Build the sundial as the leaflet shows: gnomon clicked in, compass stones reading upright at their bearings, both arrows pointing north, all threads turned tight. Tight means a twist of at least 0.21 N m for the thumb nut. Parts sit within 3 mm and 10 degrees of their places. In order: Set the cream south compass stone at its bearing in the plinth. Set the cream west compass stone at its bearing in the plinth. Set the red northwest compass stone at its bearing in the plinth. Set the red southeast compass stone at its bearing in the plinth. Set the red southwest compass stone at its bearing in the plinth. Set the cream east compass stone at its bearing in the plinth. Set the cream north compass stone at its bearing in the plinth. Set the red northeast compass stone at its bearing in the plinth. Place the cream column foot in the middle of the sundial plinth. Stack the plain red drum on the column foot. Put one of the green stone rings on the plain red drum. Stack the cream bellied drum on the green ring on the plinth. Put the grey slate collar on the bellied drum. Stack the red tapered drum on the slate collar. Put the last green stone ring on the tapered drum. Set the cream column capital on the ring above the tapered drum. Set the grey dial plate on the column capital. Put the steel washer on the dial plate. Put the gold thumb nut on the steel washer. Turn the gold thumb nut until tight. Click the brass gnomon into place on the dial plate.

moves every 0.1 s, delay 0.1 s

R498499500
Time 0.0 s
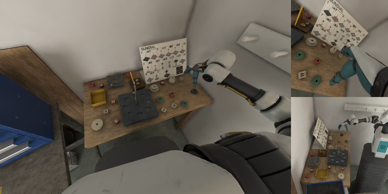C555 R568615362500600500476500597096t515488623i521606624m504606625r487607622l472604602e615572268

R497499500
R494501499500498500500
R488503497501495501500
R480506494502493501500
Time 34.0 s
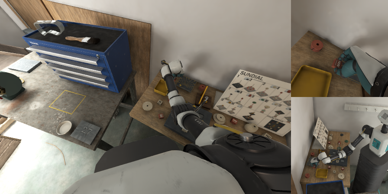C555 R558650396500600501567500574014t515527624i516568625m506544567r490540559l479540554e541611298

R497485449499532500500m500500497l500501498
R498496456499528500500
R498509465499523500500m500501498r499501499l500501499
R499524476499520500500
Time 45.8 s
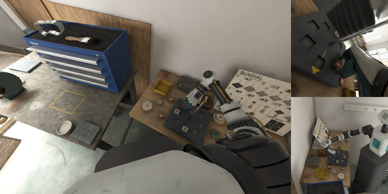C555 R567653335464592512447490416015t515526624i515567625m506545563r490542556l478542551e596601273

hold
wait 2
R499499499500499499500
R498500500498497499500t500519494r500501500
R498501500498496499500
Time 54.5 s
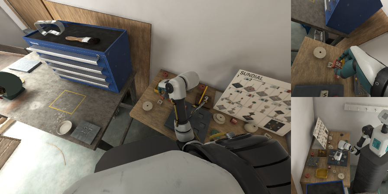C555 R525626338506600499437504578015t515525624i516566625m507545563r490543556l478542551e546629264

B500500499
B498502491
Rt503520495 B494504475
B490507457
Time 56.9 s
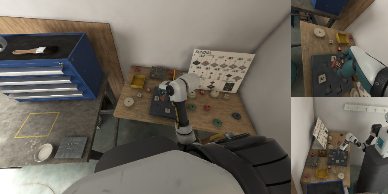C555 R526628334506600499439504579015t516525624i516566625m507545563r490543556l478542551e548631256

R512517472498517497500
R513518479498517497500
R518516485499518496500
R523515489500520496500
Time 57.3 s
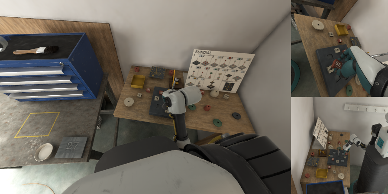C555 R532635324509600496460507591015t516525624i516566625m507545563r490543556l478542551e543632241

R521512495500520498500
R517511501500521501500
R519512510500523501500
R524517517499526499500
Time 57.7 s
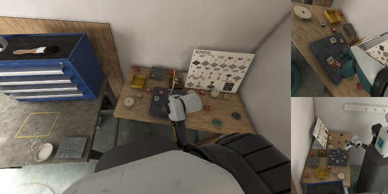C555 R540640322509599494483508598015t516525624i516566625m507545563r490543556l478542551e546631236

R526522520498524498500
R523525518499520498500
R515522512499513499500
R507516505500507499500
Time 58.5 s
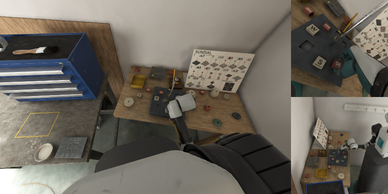C555 R552654330507599488522510597015t516525624i516566625m507545563r490543556l478542551e555630238

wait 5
R499499501
R500500501500500499500
R500500501
R500501501
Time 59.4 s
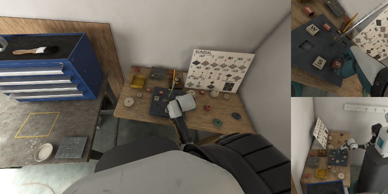C555 R552654330508599488522510597015t516525624i516566625m507545563r490543556l478542551e555630238

R498502502
R497501503
R497500502502500501500
R499499499506500504500
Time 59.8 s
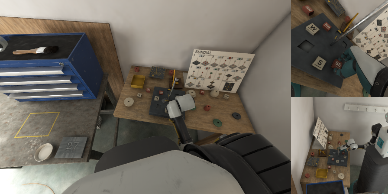C555 R552655331508599488522510597015t516525624i516566625m507545563r490543556l478542551e554630239

R501500498509500506500
R502501497508500505500
R500502498505500503500
R499503499
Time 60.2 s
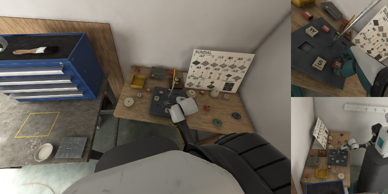C555 R552655331502600498521502598016t516525624i516566625m507545563r490543556l478542551e561628233

R499503500
R499501500500500500500
hold
hold
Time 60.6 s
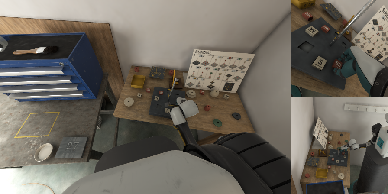C555 R552656330501600500521500598015t516525624i516566625m507545563r490543556l478542551e562628231

hold
hold
R499500500
R499501501
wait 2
Rt501515496i501486496
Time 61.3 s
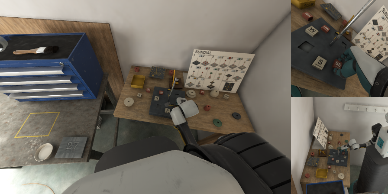C555 R552656331501600500521500598015t516525624i516566625m507545563r490543556l478542551e562628231

Rt500505499i500495499
Rt500499500i500501500
R500499501t500497500i501503500
R502492504t500496500i500506500
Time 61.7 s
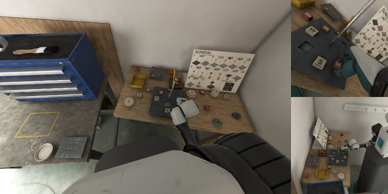C555 R552656331501600500521500598018t516523624i516567625m507545563r490543556l478542551e562628231

R505485510500499500500t500494500i500509500m500499505r500500503l501498502
R512481524500493499500m500498507r500499504l500499503
R521484538500485497500t499498500m500498507r500498507l501498506
R528489549500476495500t499500500i499501500m500500506r500499504
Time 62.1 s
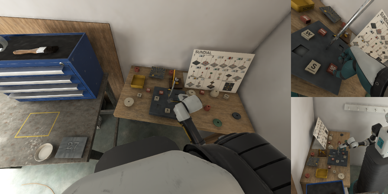C555 R558651339503600500512500599027t516517624i516576625m507543570r490541560l478540555e577623241

R530495551500470494500r500501503l500500503
R533498548501466494500t500501500m500501503r500500502l500500502
R534499542502465494500r500500502
R537499534503466494500
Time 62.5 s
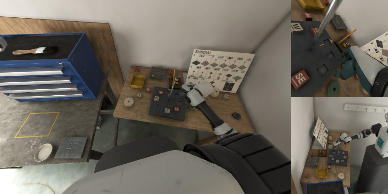C555 R571650358511599503468501595027t515518624i515576625m507543574r490541564l478539558e596607257

R539499528504468495500r500499501l501500501
R541499521504470495500r500499501
R542499515504471496500
R543500511504472496500r500500501
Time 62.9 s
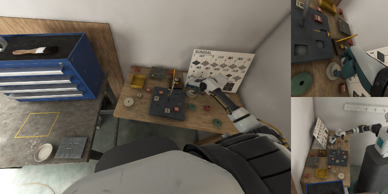C555 R585650367514598511435501576027t515518624i515576625m507544574r490540565l479539559e603597264

R547501509505473497500
R548502508505474497500
R544505506504478498500
R536508505503483499500
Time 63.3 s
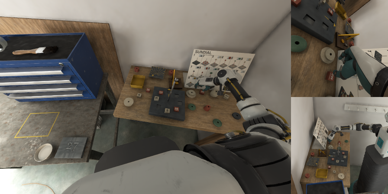C555 R605651371512597522412500548027t515518624i515576625m507544574r490540566l479539559e604591273

R525511503502490499500
R514512501501495499500
R505510499
R501504498
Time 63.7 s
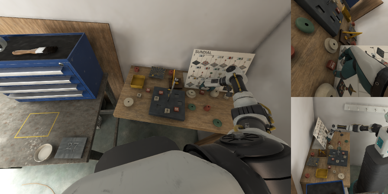C555 R614656373509596526407499537027t515518624i515576625m507544574r490540566l479539559e597591285

hold
hold
hold
hold
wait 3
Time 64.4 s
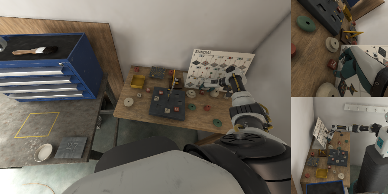C555 R614657373510596526407500537027t515518624i515576625m507544574r490540566l479539559e596591286

R499497497
R498496496
R498496497
hold
hold
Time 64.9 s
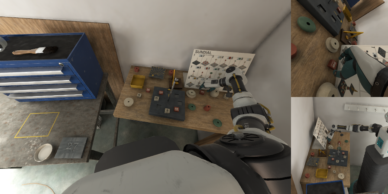C555 R614657372510596526407500537027t515518624i515576625m507544574r490540566l479539559e597591285

hold
R498505499
R498513499
R498516499
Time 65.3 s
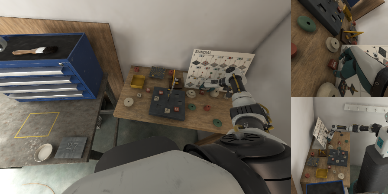C555 R614660372510596526407500537027t515518624i515576625m507544574r490540566l479539559e595592287

R498513498
R498507498
hold
hold
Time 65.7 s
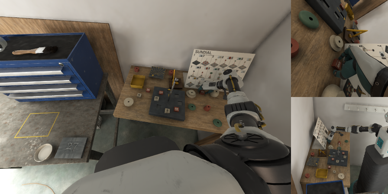C555 R614664372510596526407500537027t515518624i515576625m507544574r490540566l479539559e593593289

hold
hold
Rt500505500i500495500
hold
Rt500505500i500495500
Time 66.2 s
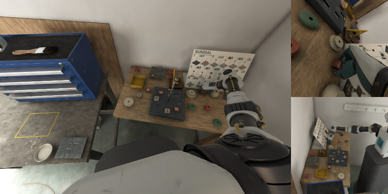C555 R614664372510596526407500537022t515521625i515572625m507544574r490540566l479539559e592592290

Rt500504500i500495500
Rt500504500
Rt500504500i500495500
Rt500501500i500499500
Rt500508498i501492498m500500499r500500499l500500499
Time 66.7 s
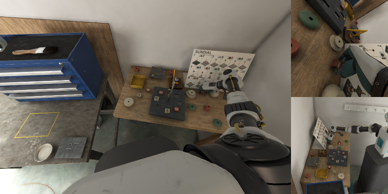C555 R614664372510596526407500537017t515525625i515569626m507544574r490540566l479539559e592593290

Rt501516496i502484496m500500497r500500497l500500497
Rt502520494i503480494
R498496498m500500497r500500497
R498489498t501521494i503480494m500500497r500500497l501501498
R498479499t501520494m500500497l501501498
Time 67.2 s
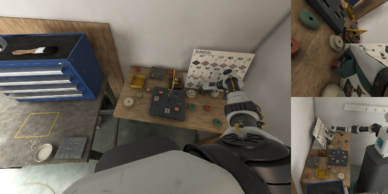C555 R614664372510596526407500537014t515526624i515567625m507544571r490540563l479539557e592593289

R496464500m500500497r500500497l501501498
R493453501500499501500m500500497l500500498
R484448506499497502500m500500497r500501497l500500498
R474450512498494504500
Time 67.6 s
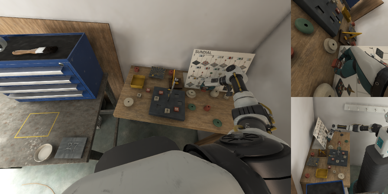C555 R612649373509596526407499536014t515526624i515567625m507544567r490540559l479540554e600589284

R460456519498494504500m500500497r500501498l500501498
R449463522499495503500
R441469522501499500500
R438472521503503498500m500501499r500501499l500501499
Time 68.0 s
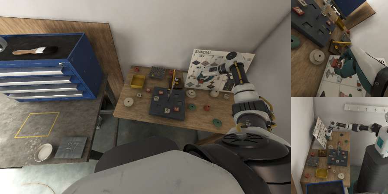C555 R596633381503597524404496529014t515526624i515567625m507544563r490541557l478541552e594590289

R436476520504506497500
R435478519504507496500
R435477514504508495500
R434474508505507496500
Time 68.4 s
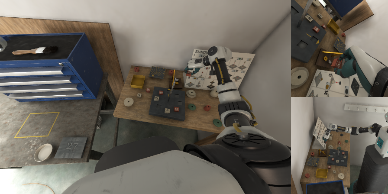C555 R571624390510595528407499536015t515526624i515567625m507545563r490542556l478542551e582599294

R437471497504506496500
R439468487504505497500
R445465475503504498500
R450463466503503499500
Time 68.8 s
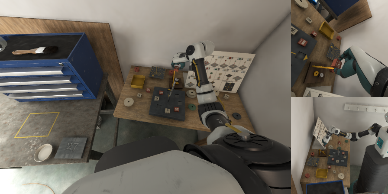C555 R550614389517593532410501543015t515526624i515567625m507545563r490542556l478542551e569606296

R457463458502500500500
R462465452502498501500
R467474449501496502500
R469485447500494503500
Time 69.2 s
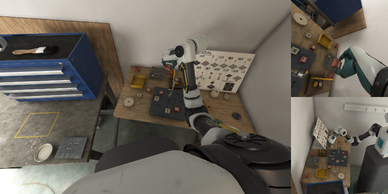C555 R530599372517592536410499545015t515526624i515567625m507545563r490542556l478542551e554613295

R473507450500492504500
R477528455499491504500
R484547462499490504500
R492556466499490504500
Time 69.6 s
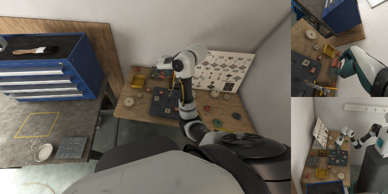C555 R520604353508592538407494535015t515526624i515567625m507545563r490542556l478542551e552623279

R501560467499491503500
R506560466500492502500
R506560470500493501500
R504558478500495501500
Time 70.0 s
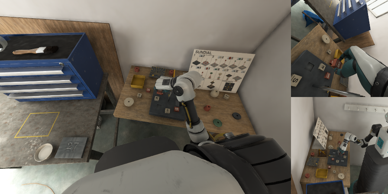C555 R520625342501593538404491525015t515526624i515567625m507545563r490542556l478542551e565627259

R501553488
R499545495
R498533499
R499523500
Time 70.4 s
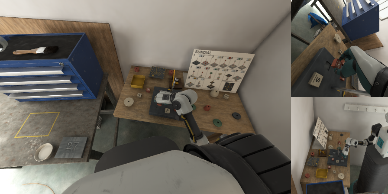C555 R521647336498593538403490521015t515526624i515567625m507545563r490542556l478542551e567627243

R499510500
R500503500
R499499500
hold
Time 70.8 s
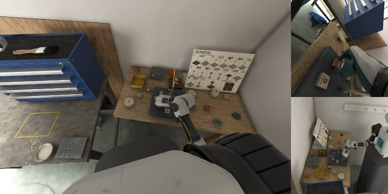C555 R521653336498593538403490521015t515526624i515567625m507545563r490542556l478542551e565628241

hold
hold
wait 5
R499499501
R499500502
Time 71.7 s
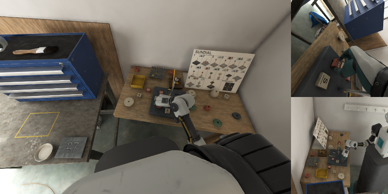C555 R521653336498593538403490521015t515526624i515567625m507545563r490542556l478542551e565628241

hold
hold
hold
R499499500501500500500
R500501500501499500500
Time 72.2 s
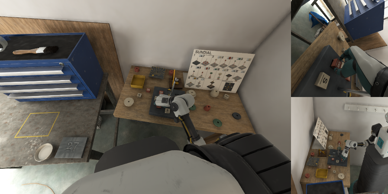C555 R521653336498593538403490521015t515526624i515567625m507545563r490542556l478542551e565628241

R500502501501499500500
R500503501
R499502500
R500501498
